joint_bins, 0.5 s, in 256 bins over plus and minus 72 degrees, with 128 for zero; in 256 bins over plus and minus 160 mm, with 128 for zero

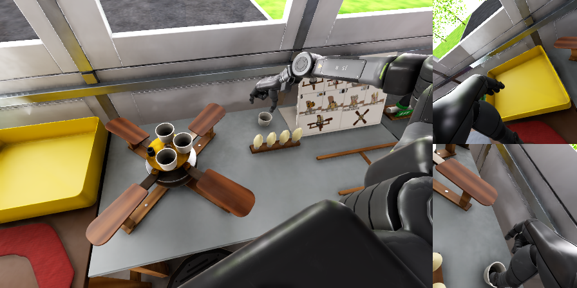R joints 100 74 -121 82 -62 35 145, 487 -466 140, 0 0 -100, 90 44 0, 47, tips 15 4 124, 15 89 125, 6 43 74, -10 40 66, -22 39 59. L joints 117 77 -105 116 77 -69 42, 446 350 325, 0 0 -100, -100 0 0, 96, tips 15 12 123, 21 -106 124, 4 -106 125, -13 -107 122, -28 -104 102. Torso joints 357. Base. Head -28 52. Camera 60 -36 641, 54 -29 -79, -47 -88 0

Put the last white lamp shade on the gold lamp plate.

105 120 137 105 153 123 102 126 128 128 128 128 128 128 128 128 128 128 128 128 128 128 128 128 128 128 128 128 128 128 255 128 128 128 128 128 128 128 128 128 128 128 128 128 128 128 128 128 128 128 128 128
